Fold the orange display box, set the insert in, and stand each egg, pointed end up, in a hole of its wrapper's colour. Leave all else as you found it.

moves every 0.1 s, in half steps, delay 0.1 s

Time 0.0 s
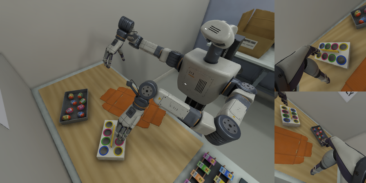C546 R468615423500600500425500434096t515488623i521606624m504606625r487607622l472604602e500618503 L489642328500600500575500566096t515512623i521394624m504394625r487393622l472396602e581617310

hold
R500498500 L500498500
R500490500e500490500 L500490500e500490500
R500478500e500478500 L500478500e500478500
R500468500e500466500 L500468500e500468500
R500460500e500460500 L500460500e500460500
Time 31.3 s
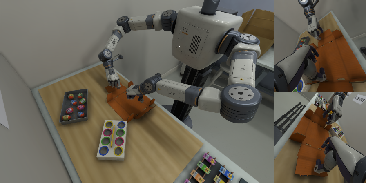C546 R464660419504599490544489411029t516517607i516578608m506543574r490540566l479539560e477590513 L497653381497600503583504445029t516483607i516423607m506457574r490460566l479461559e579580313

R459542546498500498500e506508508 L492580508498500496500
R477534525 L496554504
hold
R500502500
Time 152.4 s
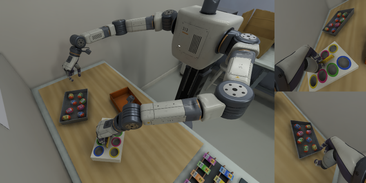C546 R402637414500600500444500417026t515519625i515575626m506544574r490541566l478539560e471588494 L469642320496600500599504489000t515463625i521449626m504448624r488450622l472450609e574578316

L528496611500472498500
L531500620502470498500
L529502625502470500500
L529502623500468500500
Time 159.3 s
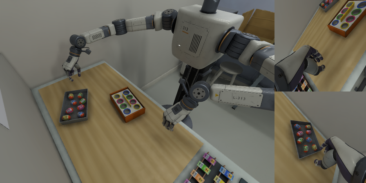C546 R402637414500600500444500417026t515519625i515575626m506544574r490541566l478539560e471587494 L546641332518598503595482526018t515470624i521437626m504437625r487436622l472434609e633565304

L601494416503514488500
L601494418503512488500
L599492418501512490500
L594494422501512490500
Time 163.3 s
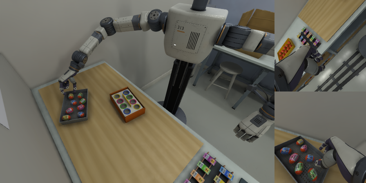C546 R394650394504591459415482451026t515518625i515575626m506544574r490541566l478539560e451587496 L621639322528595515584469545018t515470624i521437626m504437625r487436622l472434609e698571366

R486510527492518494500
R495504510
R498502504
hold
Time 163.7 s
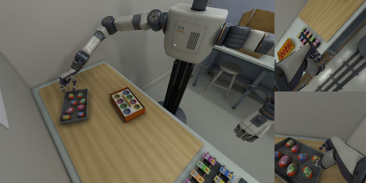C546 R390652401501588452408483466026t515518625i515575626m506544574r490541566l478539560e452587500 L621639322528595515584469545018t515470624i521437626m504437625r487436622l472434609e698571366

hold
R500526500
R500550500
R500564500e501528482
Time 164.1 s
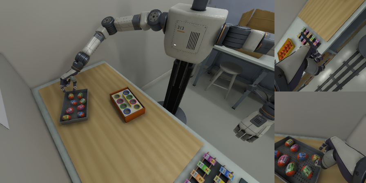C546 R390655401501588452408483465026t515518625i515575626m506544574r490541566l478539560e452587499 L621639322528595515584469545018t515470624i521437626m504437625r487436622l472434609e698571366

R498560500500502500500t500507500i500494500e501530480
R500536498i500489500
R502514500i500494500
Rt500505500i500494500
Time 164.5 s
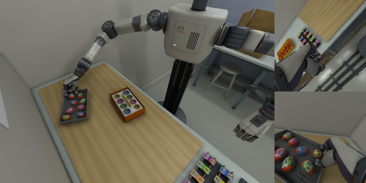C546 R390665401501588452407483466018t515524625i515568626m506544574r490541566l478539560e452593496 L621639322528595515584469545018t515470624i521437626m504437625r487436622l472434609e698571366

R500500502t500504499i500496499
Rt501507498i501491498m500500498r500500497l501501498
Rt501507498m500500497
Rt501509498i501491498m500500497l501501497
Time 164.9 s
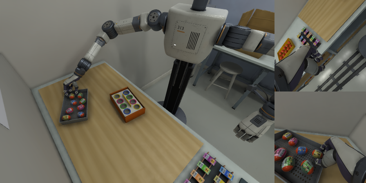C546 R390665401501588452407483466016t515525624i515567626m506544573r490541565l479539559e453593496 L621639322528595515584469545018t515470624i521437626m504437625r487436622l472434609e698571366

R500494500m500500497r500500497l501500497
R502462500m500500497
R506430498502498502500m500500497r500500497l500500498
R524424495511496509500m500500497r500500497l500500498
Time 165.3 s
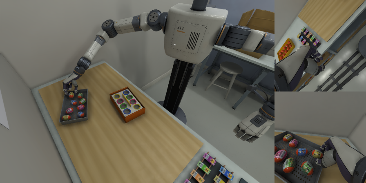C546 R390660401501588452408482466016t515525624i515567626m506544569r490541562l479539556e452592497 L621639322528595515584469545018t515470624i521437626m504437625r487436622l472434609e698571366

R550440491521492517500
R577464486536488526500m500500497r500501498l500501498
R595482482544484534500
R607492478548482537500
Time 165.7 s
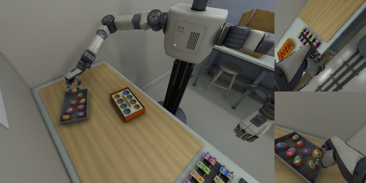C546 R402650400490595469413477457016t515525624i515567626m506544566r490541559l478540553e452585501 L621639322528595515584469545018t515470624i521437626m504437625r487436622l472434609e698571366

R611494478550482539500m500501499r500501499l500501499e494524466
R609496480550484537500e493534452
R609498482550482537500e494542438
R611500482550482537500e498552426
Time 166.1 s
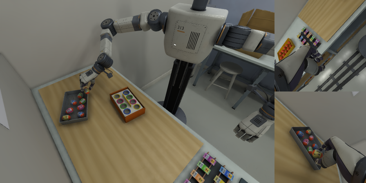C546 R424648397465594500427473438016t515525624i515567626m506545564r490542558l478541552e451590495 L621639322528595515584469545018t515470624i521437626m504437625r487436622l472434609e698571366

R611500482552482539500e503558412
R609502482552484539500e510562401
R611502484552484539500e518560393
R611502484550484539500e524552388
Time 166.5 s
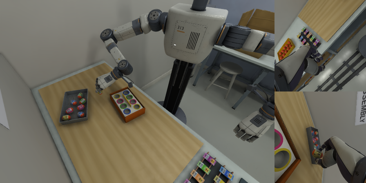C546 R445647394439575525443480421016t515525624i515567626m506545564r490542558l478541552e452601479 L621639322528595515584469545018t515470624i521437626m504437625r487436622l472434609e698571366

R607502484548482537500e536554394
R583504483536486528500e559590447
R548508493523494517500e574612502
R524510505517498511500e559584517
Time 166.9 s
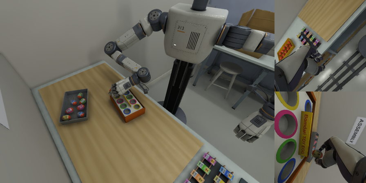C546 R464646391421550536455493411016t515525624i515567626m506545564r490542558l478541552e460615460 L621639321528595515584469545018t515470624i521437626m504437625r487436622l472434609e698571366

R520508505515498509500e540550506
R524508499513496509500e538542500
R522520495510496507500e540542506
R514532497506498506500e537536512
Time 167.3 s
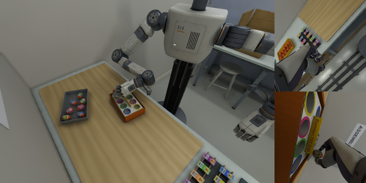C546 R469648392418541539457499410016t515525624i515567626m506545564r490542558l478541552e471629462 L621639322528595515584469545018t515470624i521437626m504437625r487436622l472434609e698571366

R506540500502498504500e535532518
R500542500e531530522
R500532500e523520517
R500514500
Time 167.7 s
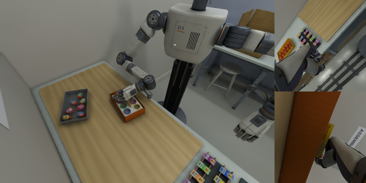C546 R470656391416539539458500409016t515525624i515567626m506545564r490542558l478541552e478636465 L621639322528595515584469545018t515470624i521437626m504437625r487436622l472434609e698571366

R500502500
Rt500508499
Rt499507499i501493499
Rt500503499i501497499
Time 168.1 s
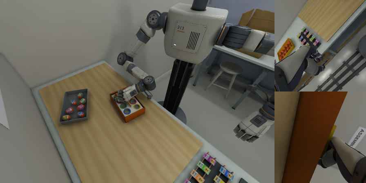C546 R470656391416539539458500409016t515525624i515567626m506545564r490542558l478541552e479637466 L621639322528595515584469545018t515470624i521437626m504437625r487436622l472434609e698571366

Rt500499500i500501500
Rt501497500i500503500
Rt501495500i500505500
Rt501494500i500508500m500499504r500500502l500500502
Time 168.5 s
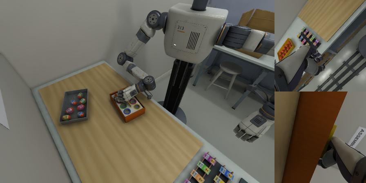C546 R470656391416539539458500409020t515522624i515569626m506545564r490542558l478541552e479637466 L621639322528595515584469545018t515470624i521437626m504437625r487436622l472434609e698571366

Rt500497500i500505500m500499507
Rm500499507r500497504l501497504
R500498500m500500506r500497504l500499503
R500482500r500498504l500500503e504504500
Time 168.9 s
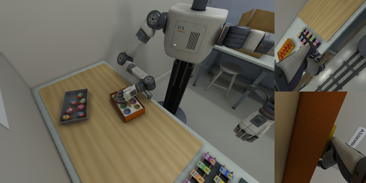C546 R470656391416539539458500409026t515518624i515575626m506544571r490540561l478540555e479637466 L621639322528595515584469545018t515470624i521437626m504437625r487436622l472434609e698571366

R500460500l500500503e510508501
R500448500r500500502e516512501
R500446500m500500501r500501501e518512497
R500462500r500501501l501500501e512508495
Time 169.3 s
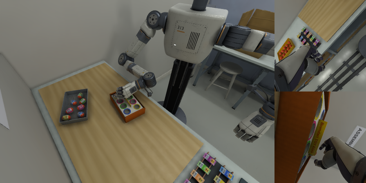C546 R470648391416539539458500409026t515519624i515575626m506544574r490539565l478539559e481638466 L621639322528595515584469545018t515470624i521437626m504437625r487436622l472434609e698571366

Rr500501501l501500501e506504498
R500498500
hold
hold
hold
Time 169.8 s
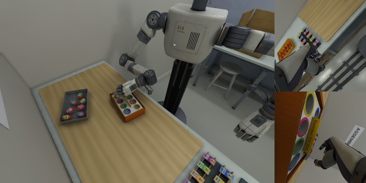C546 R470645391416539539458500409026t515519624i515575626m506544574r490540566l479539560e482639466 L621639322528595515584469545018t515470624i521437626m504437625r487436622l472434609e698571366

hold
R500498498
hold
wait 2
R471502490482518497500e530518496
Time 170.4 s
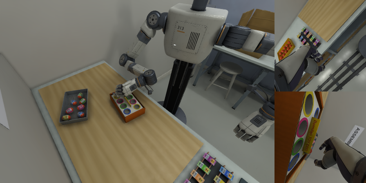C546 R470645391416539539458500409026t515519624i515575626m506544574r490540566l479539560e482639465 L621639322528595515584469545018t515470624i521437626m504437625r487436622l472434609e698571366

R441502479462536496500e547528487
R427504476452544495500
R427502476452544495500
R427502476452544495500
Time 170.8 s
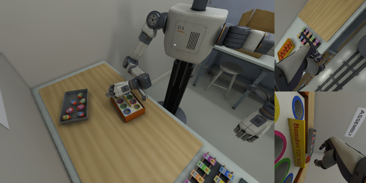C546 R459646388428552546438480425026t515519624i515575626m506544574r490540566l479539560e489643463 L621639322528595515584469545018t515470624i521437626m504437625r487436622l472434609e698571366

R427502480452542495500
R429502480450542495500
R427502480450542495500
R429502480452544495500
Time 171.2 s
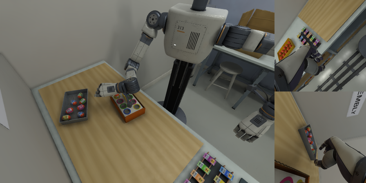C546 R445647383445571544417462459026t515519624i515575626m506544574r490540566l479539560e492643454 L621639322528595515584469545018t515470624i521437626m504437625r487436622l472434609e698571366

R429502480454542495500
R429502480452542495500
R429504482452542495500
R431504484452542495500
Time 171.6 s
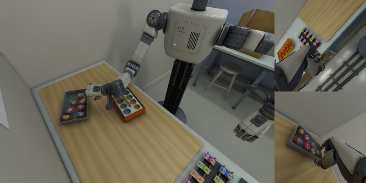C546 R430648379461587531409459501026t515519624i515575626m506544574r490540566l479539560e493640443 L621639322528595515584469545018t515470624i521437626m504437625r487436622l472434609e698571366

R431504484452542495500
R431504484452544495500e481462453
R431504484452544495500
R431506486452544495500
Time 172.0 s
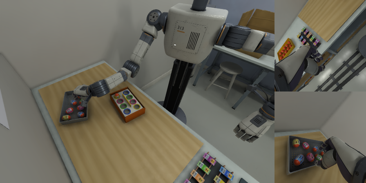C546 R416650375471595510414470542026t515519624i515575626m506544574r490540566l479539560e491633432 L621639322528595515584469545018t515470624i521437626m504437625r487436622l472434609e698571366

R433506486454542497500
R439506485456538497500
R447504487462534496500
R461504492474524498500
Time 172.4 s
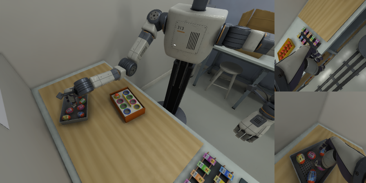C546 R403651370474596486430491571026t515519624i515575626m506544574r490540566l479539560e486623423 L621639322528595515584469545018t515470624i521437626m504437625r487436622l472434609e698571366

R478502495484514499500
R490500499492506500500
hold
hold
